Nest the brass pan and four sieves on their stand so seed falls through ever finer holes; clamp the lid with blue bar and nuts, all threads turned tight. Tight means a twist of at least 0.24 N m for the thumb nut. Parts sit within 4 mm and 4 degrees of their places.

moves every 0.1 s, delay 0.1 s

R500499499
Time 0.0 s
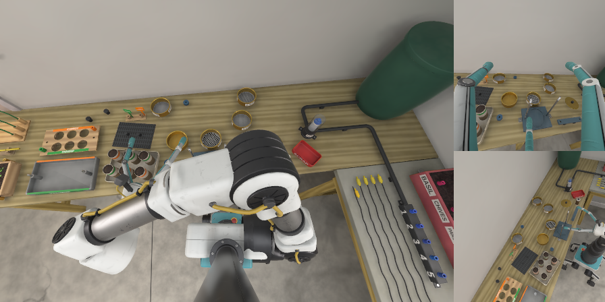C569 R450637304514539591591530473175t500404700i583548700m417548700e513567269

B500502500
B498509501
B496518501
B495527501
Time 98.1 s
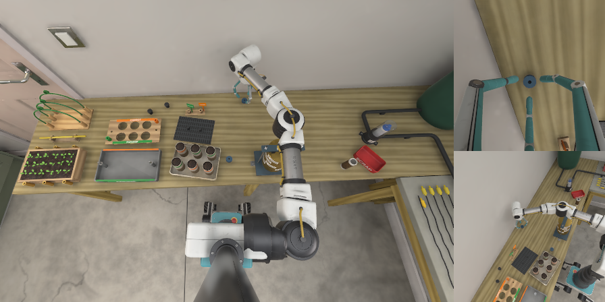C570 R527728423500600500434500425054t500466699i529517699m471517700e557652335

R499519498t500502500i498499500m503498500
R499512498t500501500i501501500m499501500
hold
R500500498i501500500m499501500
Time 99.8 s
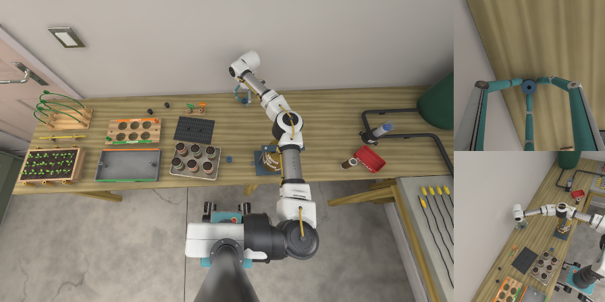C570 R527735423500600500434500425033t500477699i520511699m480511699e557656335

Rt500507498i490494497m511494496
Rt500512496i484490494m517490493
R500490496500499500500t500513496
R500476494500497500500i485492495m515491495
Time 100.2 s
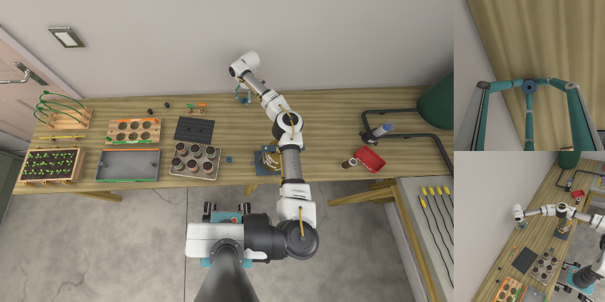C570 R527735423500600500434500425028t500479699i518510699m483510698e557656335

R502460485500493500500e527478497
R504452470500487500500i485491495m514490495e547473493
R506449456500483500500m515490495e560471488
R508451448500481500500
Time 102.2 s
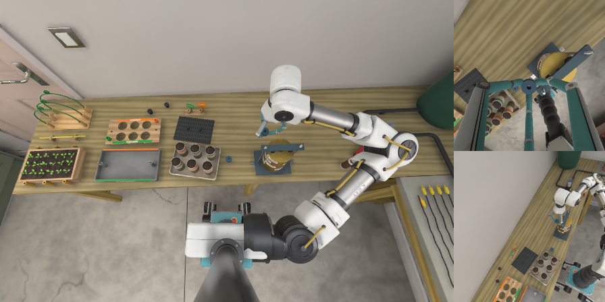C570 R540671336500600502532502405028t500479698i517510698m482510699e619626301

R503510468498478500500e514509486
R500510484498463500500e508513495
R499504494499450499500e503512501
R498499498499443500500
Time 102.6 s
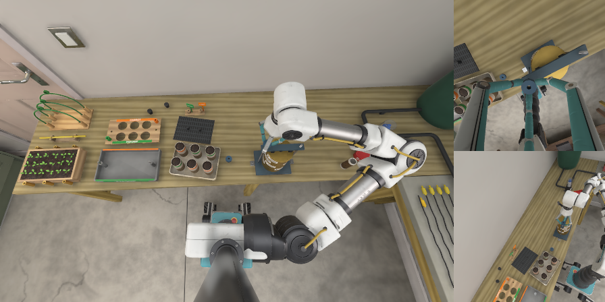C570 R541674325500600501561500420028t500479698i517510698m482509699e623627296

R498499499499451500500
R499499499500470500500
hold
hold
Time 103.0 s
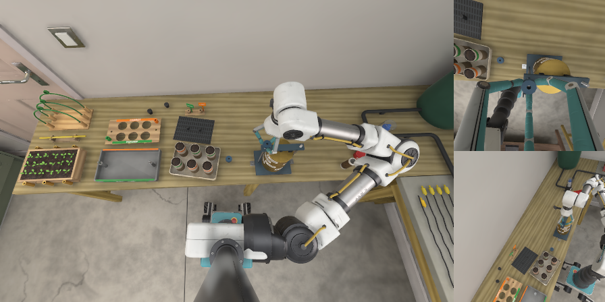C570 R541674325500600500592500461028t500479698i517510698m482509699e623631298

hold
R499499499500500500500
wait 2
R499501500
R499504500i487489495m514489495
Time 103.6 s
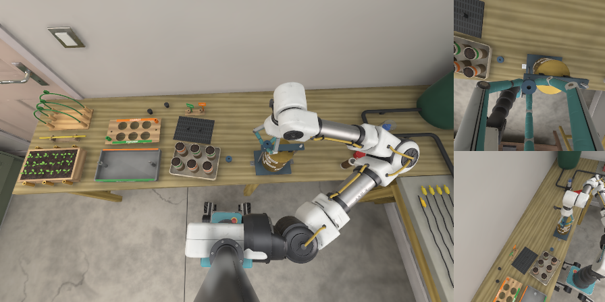C570 R542674325500600500592500462028t500479698i517510698m482509699e623631298

R499507500
R499508499
R498509499
R498509499
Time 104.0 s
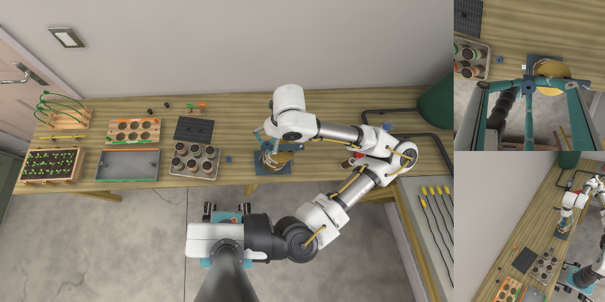C570 R542676325500600500592500462028t500479699i517509698m483509699e623632298

R498510499
R499509499
hold
R499502499
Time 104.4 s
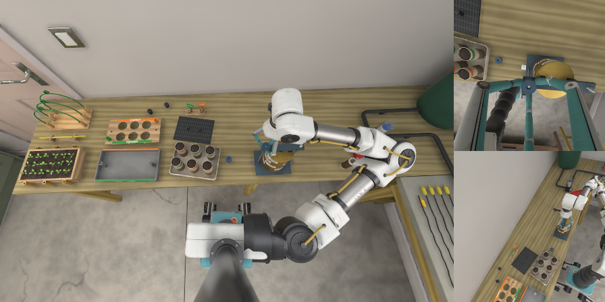C570 R542680325500600500592500461028t500479698i518509698m483509699e624634298

hold
hold
R498501499500522500500t500514496i486489494m515488494e503497495
R498501499500545500500t500515496i484488494m516488494
R498500499500563500500m516487493
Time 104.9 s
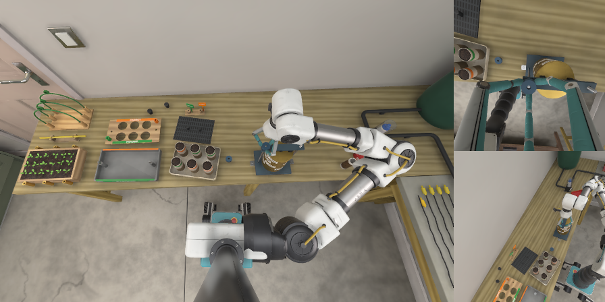C570 R542680326500600500590500457028t500479698i518509698m483509699e624634298

R499501499500568500500e504490491
R499501500500569500500
R499500500500569500500
R499500500500569500500e504488490
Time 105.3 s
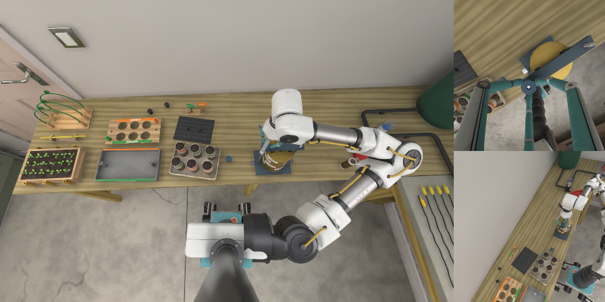C570 R542680326500600500536500407028t500479698i517509698m483509699e625630296

R499500500500570500500
R499500499500570500500
R500500499500570500500
R500500499500569500500e503491491
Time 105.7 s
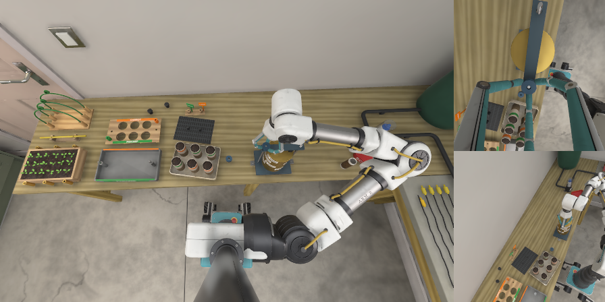C569 R542680326500600500456500410028t500479698i517509698m482509699e625626294

R500500499500569500500
R500500499500569500500
R500500499500570500500e503490491
R501500499500570500500
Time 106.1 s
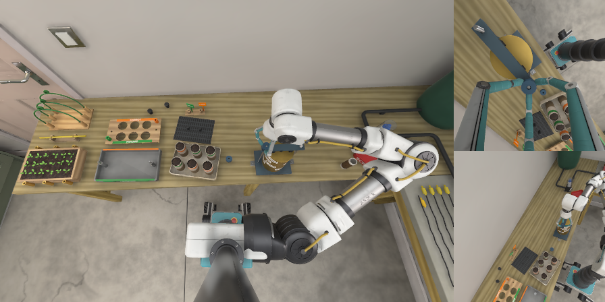C570 R542680326500600501404500471028t500479698i517509698m482509699e625622292

R501500498500569500500
R500500498500569500500e502490491
R500500498500569500500
R500500498500570500500e501487490
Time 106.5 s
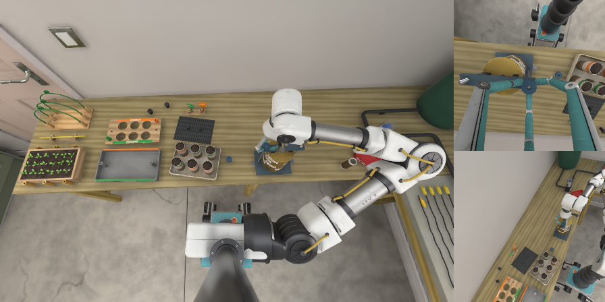C570 R542680326500600500413500550028t500479698i517510698m482510699e625618290

R500500498500569500500
R500500497500569500500
R499500497500569500500e500490492
R499500497500569500500
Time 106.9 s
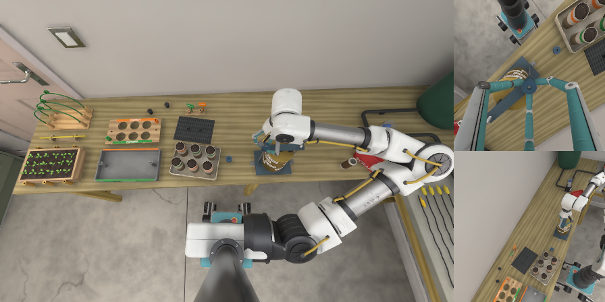C570 R542680326500600500477500597028t500480698i518510698m483510699e624614288

R499500497500569500500e499488491
R499500497500569500500t500515495i484487493m516485493
R499500497500570500500
R498500497500570500500e498487490
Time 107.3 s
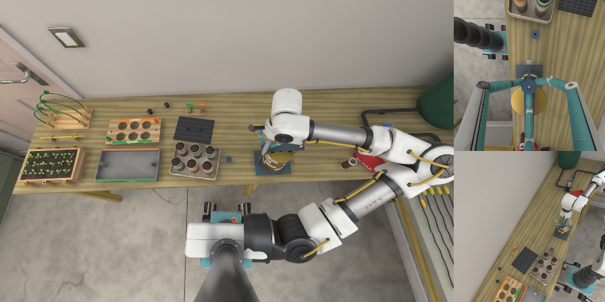C570 R542680326500600500555500583028t500479698i518509698m483510699e623609285

R498499498500566500500
R498499498500546500500
R498499498500525500500
hold
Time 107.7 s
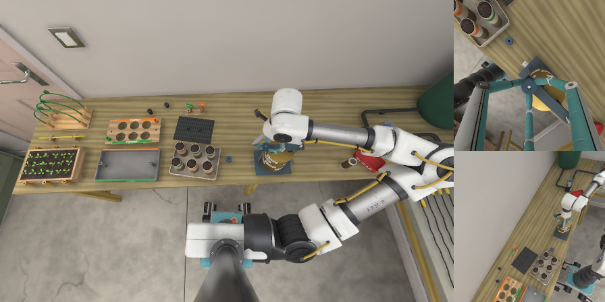C570 R542680326500600500597500523028t500479698i518509698m483510699e622605283

hold
hold
R498500498500498500500t500511497i487491495m511489495
R498500498500497500500t500504499i496497499m504496499
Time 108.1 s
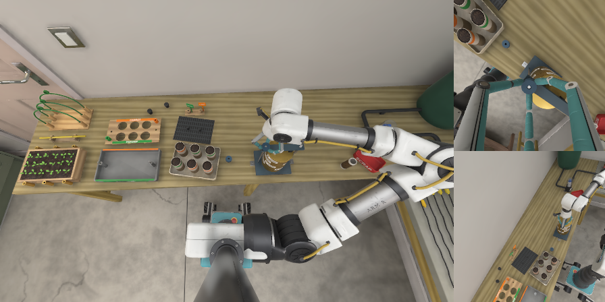C570 R541680325500600500599500515028t500479698i518509698m483510699e621604282

R498499498500496500500t500499500i501500500m499500500
R498499498500492500500t500499500i501500500m499501500
R498499499500474500500t500498500i501500500m498501500
R498500499500454500500t500498500i502500500m498501500e505511503
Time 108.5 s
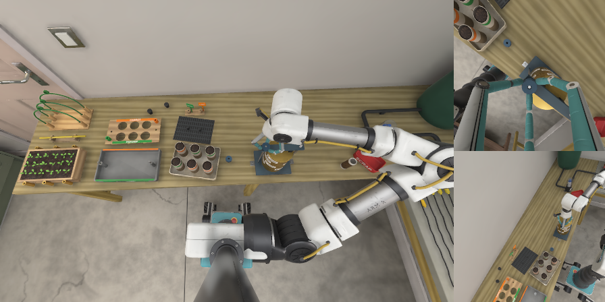C570 R541680325500600500597500523032t500478698i520512699m481511699e622604283

R499499499500439500500t500497500i503499500m498501500
R498499499500434500500t500499500
R499499499500433500500t500499500i502500500m498501500
R499499499500433499500t500498500i501502500m497501500e506515505
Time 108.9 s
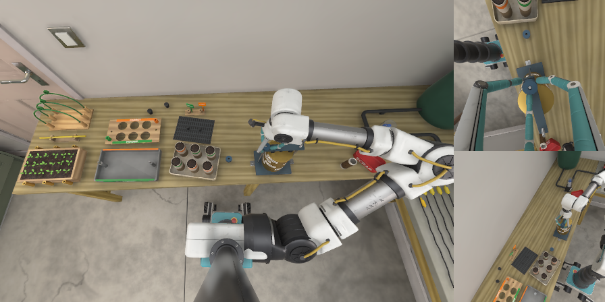C570 R541680325500600500560500580037t500475698i522511699m479512699e623608285

R499499499500433500500t500498501m497502501
R499498499500432500500t500498501i501502501
R499499499500432500500e504514504
R499499499500432500500
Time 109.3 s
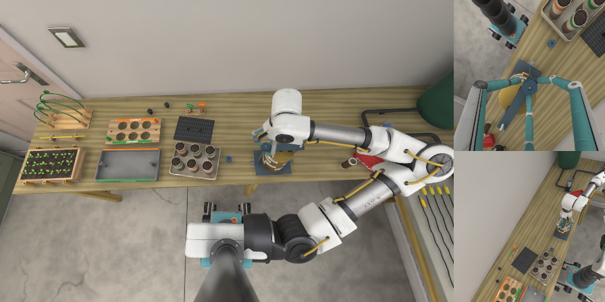C570 R541680325500600500484500599042t500473699i524514699m476514700e624613287

R498499499500432500500
R498499499500433500500e504514504
R499499499500433499500
R499499499500433499500
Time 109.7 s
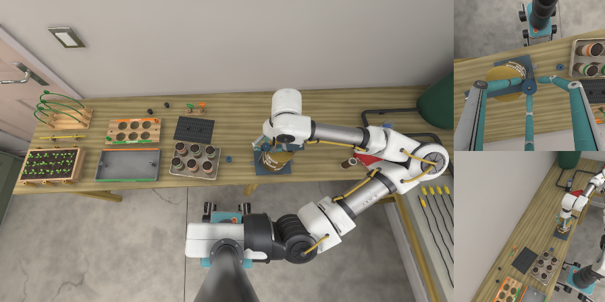C570 R541680326500600500418500557043t500473699i524514700m476514700e624617290

R499498498500432500500e503513503
R499499499500432500500
R499499499500432500500
R499499499500432500500e503514503
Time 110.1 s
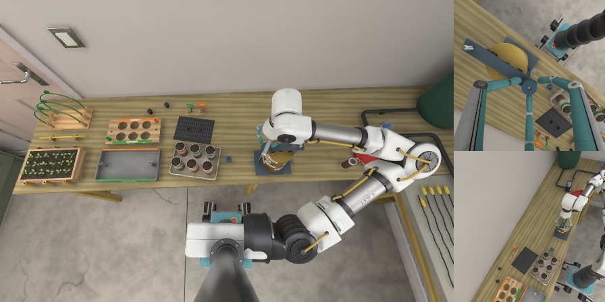C570 R541680326500600500402500480043t500473699i524514700m476514700e625621292

R498498499500432500500
R498498499500433500500
R499499499501433499500e502512503
R499499499501433500500
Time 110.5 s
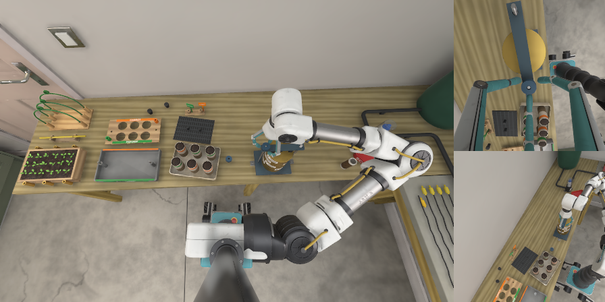C570 R541680325500600500447500415043t500473699i524514700m476514700e625625294

R499499499500432500500
R499499498500432500500e502513502
R499499499500432499500
R499499499500432499500
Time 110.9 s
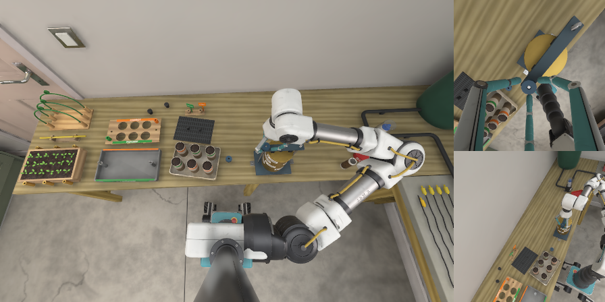C570 R541680325500600500525500403043t500473699i524514700m476514700e624630296

R498498499500432500500e501513503
R498499499500436500500
R499499499500455500500
hold
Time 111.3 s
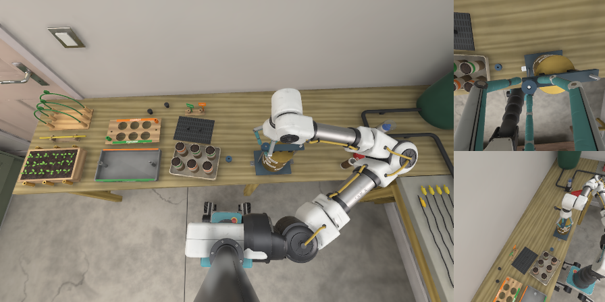C570 R541680326500600500586500449043t500473699i524514700m476514700e624633298

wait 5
R498499499
R498499500
hold
hold
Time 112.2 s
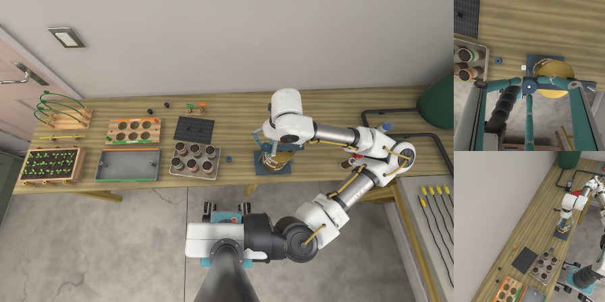C570 R541680326500600500591500460043t500473699i524514700m476514700e624634299

hold
hold
Rt500505500i495497500m505497500
R498499499500502500500
R498499499500504500500t500505500i495497500m505497500
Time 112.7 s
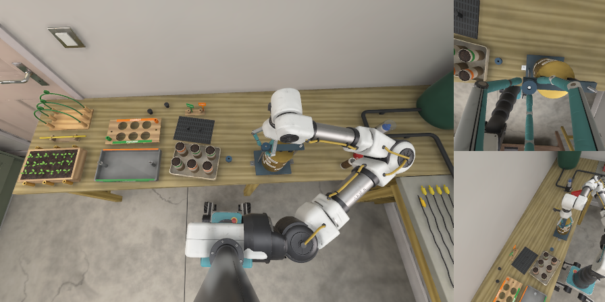C570 R541680326500600500591500459037t500476699i521512700m479512700e624634299

R498499499500508500500t500505500i496498500m504497500
R499499498500526500500t500502499i496498498m504497498
R499499498501545500500t500507498i488493496m512493496e505492491
R499499499501560500500t500513495i481489492m518488492
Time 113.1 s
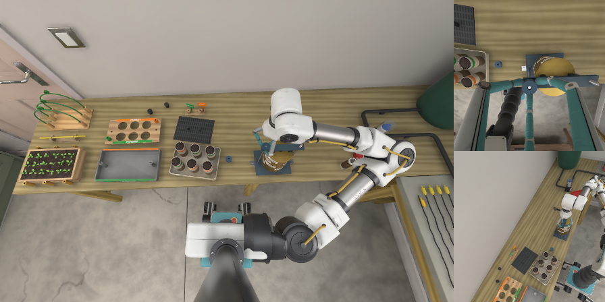C570 R541680326500600500583500444030t500479699i519510700m482511700e624634298

R498499499500566500500t500515495i479489492m520487492
R498499499500568500500e504491492
R498498499500568500500
R499498499500568500500e505488489
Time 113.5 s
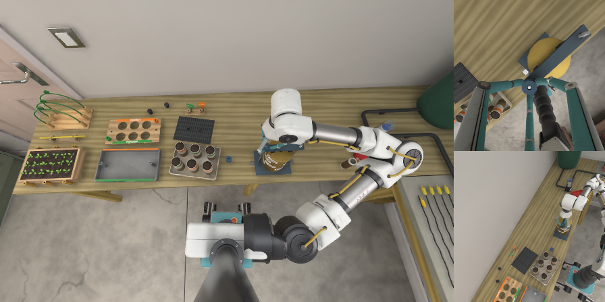C570 R541680326500600500519500402028t500480698i518510699m483511699e624630296

R499498499500568500500m518486493
R499498499500568500500
R499498499500567500500
R498498499501567500500e503490491
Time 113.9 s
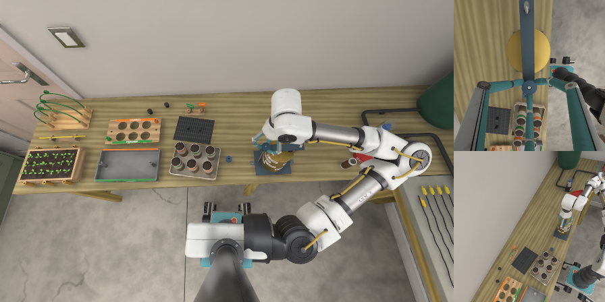C570 R541680326500600500442500418028t500480698i517510699m483511699e624626294

R498498499501568500500
R499498499500568500500
R499498499500568500500e502489491
R499498499500568500500
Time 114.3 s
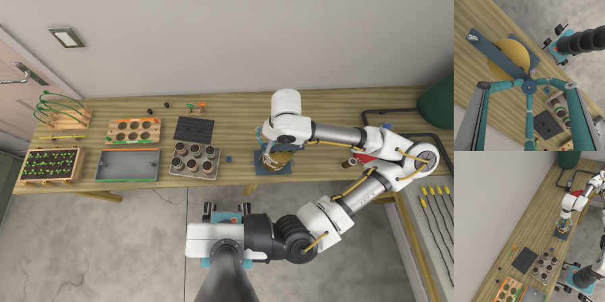C570 R541680326500600500401500485028t500480698i518510699m483511699e624622292

R499498499500568500500
R499499499500567500500e502492492
R499498499500567500500
R499498499500567500500e501488490
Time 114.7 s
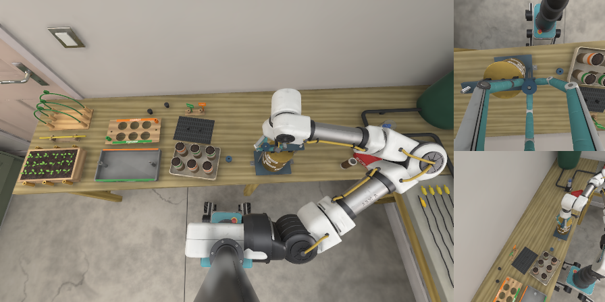C570 R541681326500600500421500561028t500480698i518510699m483511699e624618290

R499498499501568500500
R499498499501568500500
R498498498500568500500m517486493e501490491
R499498499500568500500
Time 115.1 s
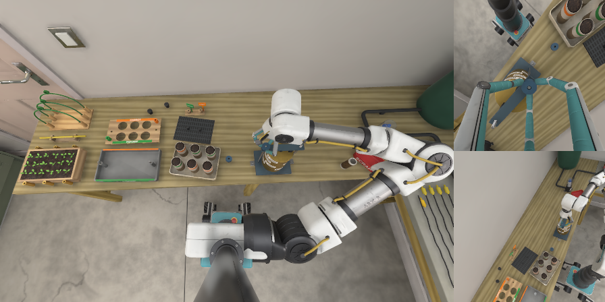C570 R541681326500600500489500599028t500480698i517510699m483511699e624614288

R499498499500568500500
R499498498501567500500e499488490
R499498498501567500500
R498498498500567500500
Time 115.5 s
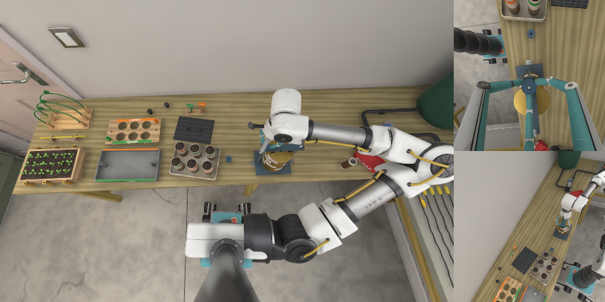C570 R541681326500600500564500576028t500480698i517510699m483510699e623609286

R498498499500564500500e499489491
R498498499500546500500
Ri481489493m518485492
hold
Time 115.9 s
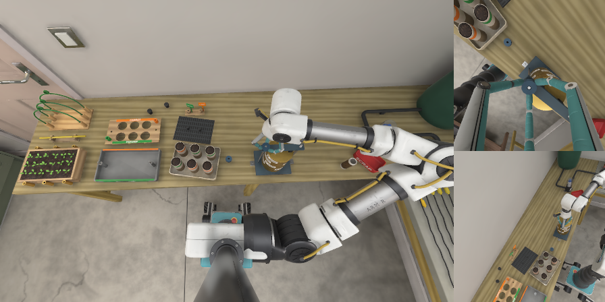C570 R541680326500600500598500519028t500480698i517510699m482510699e621604283

hold
hold
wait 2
R498498498500499500500t500507498i491494497m509493497
R498498498500498500500t500499500i500500501m500500501
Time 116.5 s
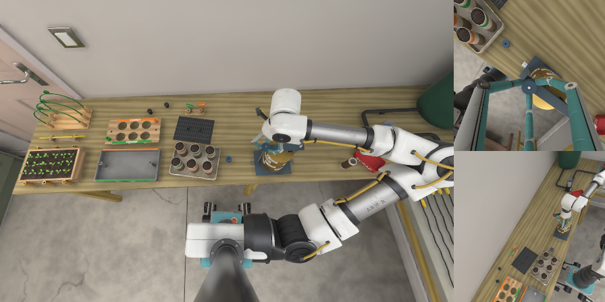C570 R541680326501600500599499517028t500480698i517510699m482510699e621604283

R498498498500497500500i501500500m499500500
R499499499500492500500t500498500i501500500m499500500
R499499499500474500500t500498500i501500499m499500499
R499499499500454500500t500497500i502500499m498501499e507512502
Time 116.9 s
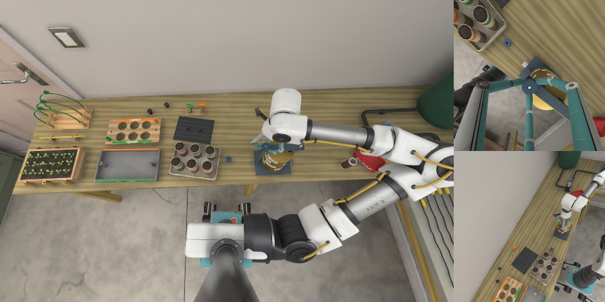C570 R541680326500600500597500523032t500478698i519512700m480511700e621604283

R499499499500440500500i504501499m497502499
R499499499500434500500t500498500m496502500
R499499499500433500500t500498500i502502500
R499499499500432500500t500498501i501501501e506516504
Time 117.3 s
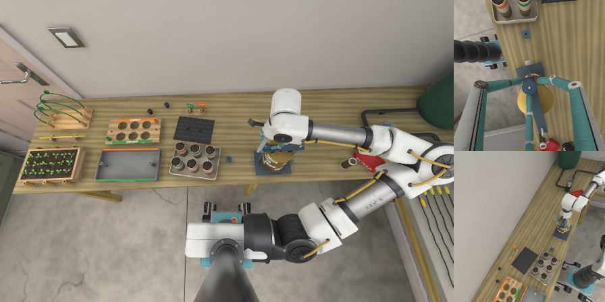C570 R541680326500600500560500580040t500475699i523513699m477513699e622608285

R499499499500433500500t500498501
R498499499500433499500
R498499499500433499500e504514505
R499499499500432499500
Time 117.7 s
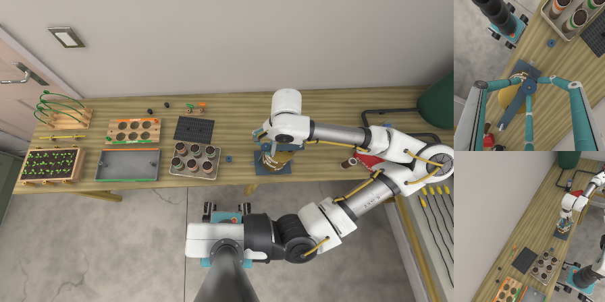C570 R541680326500600500484500599042t500473699i524514700m476513699e624613288

R499499499500432500500
R499499498500432500500e505515503
R499499499500433500500
R499499499500433499500
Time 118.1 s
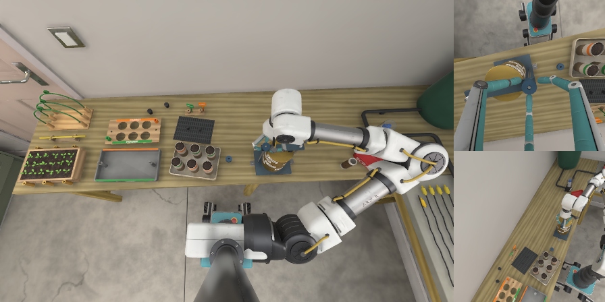C570 R541680326500600500417500556042t500473699i524514700m476513699e624618290

R498499499500433499500e503511503
R499499499500432499500
R498499499500432500500
R499499499500432500500
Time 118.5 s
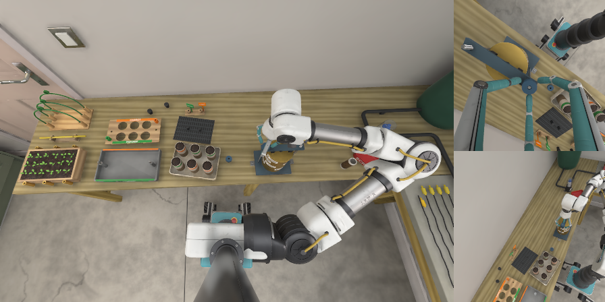C570 R541680326500600501402500479042t500473699i524514700m476513699e624621292

R499499499500433500500e502513503
R499499499500433499500
R499499498500432499500
R498499498500432499500e502512503
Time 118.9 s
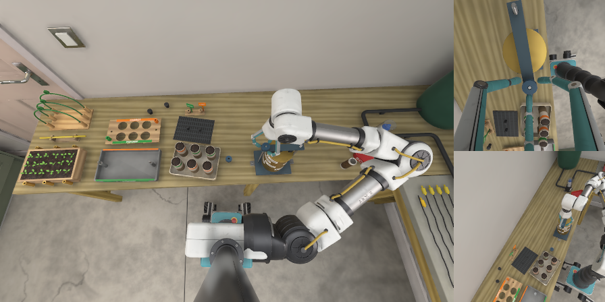C570 R541680326500600500447500415042t500473699i524514700m476513699e625625294

R499499499500432500500
R499499499500433500500
R498498499500433500500
R499499499500433499500e501512503
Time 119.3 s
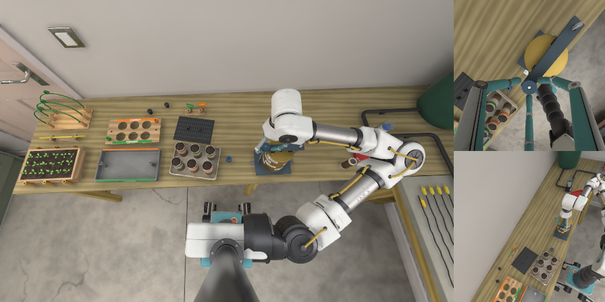C570 R541680326500600500525500403042t500473699i524514700m476513699e624629296

R498499499500432500500
R499499499500436500500
R499499499500455500500
R499499499500476500500
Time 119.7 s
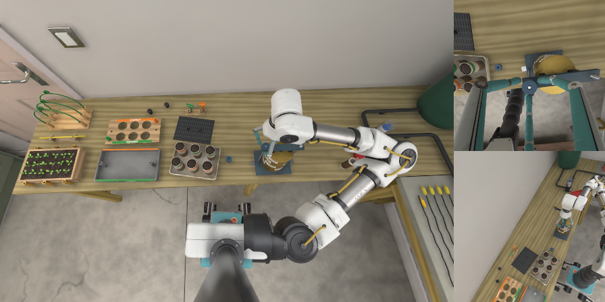C570 R541680326500600500586500449042t500473699i524514700m476513699e624633298

hold
hold
hold
R499499499500502500500t500503500i498498500m502499500
R498499499500503500500t500505500i496497500m504498500
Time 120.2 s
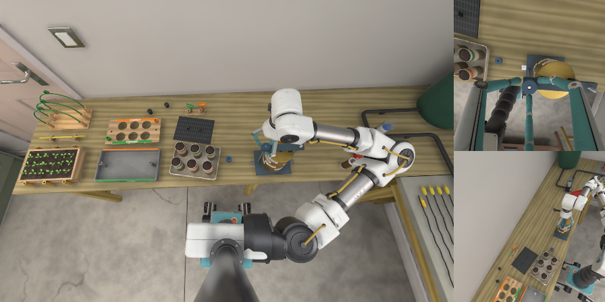C570 R541680325500600500592500460042t500473699i524514700m476513699e624635299

R498499499500504500500t500505500i496497500
R498499499500508500500t500505500i495498500m504498500
R499499499501526500500t500504500i499500500m504498501e503495494
R499499499501546500500
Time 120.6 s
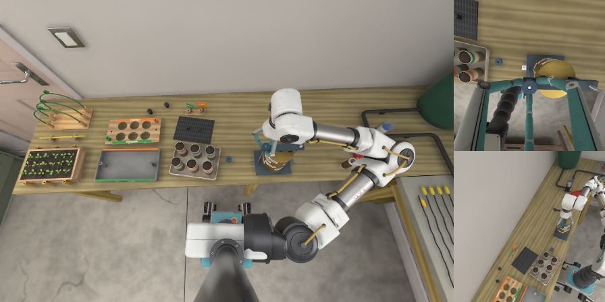C570 R541680326500600500590500456032t500478700i520511700m480511699e624635299

R499498499500561500500t500504499i494497498m504497499e503487491
R499499499500566500500t500509497i487493496m510494496
R499499499500567500500t500510496i484492495m511493495
R499499498500567500500t500511496i484492494m513491494
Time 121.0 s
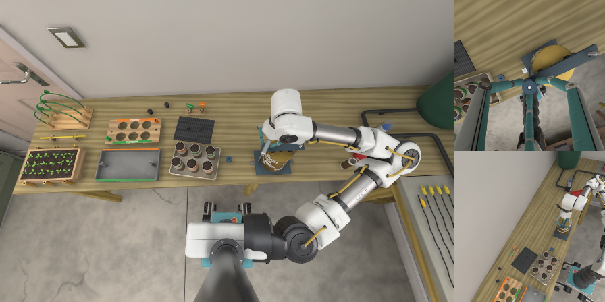C570 R541681326500600500547500412029t500480699i519511700m482511700e624631297

R499499498500568500500i484492495m513491495e503489491
R499498499500568500500
R498498499500568500500
R499498499500568500500e503490491
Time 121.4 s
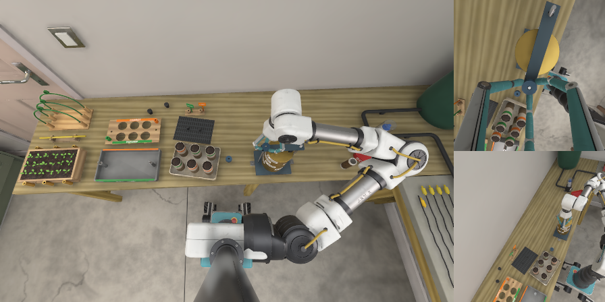C570 R541681326500600500469500405028t500480699i519510699m483510699e624627295

R498498499500568500500
R498498499501568500500
R498498499501567500500e503490491
R499498499501567500500
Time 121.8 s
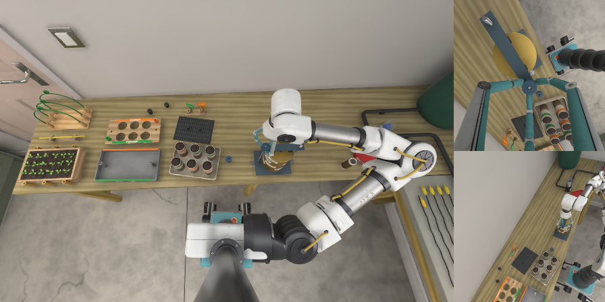C570 R541680326500600500410500457028t500480699i519510699m483510699e624623293

R499498499500568500500
R498499499500568500500e502491492
R498498499500568500500
R498498499501568500500
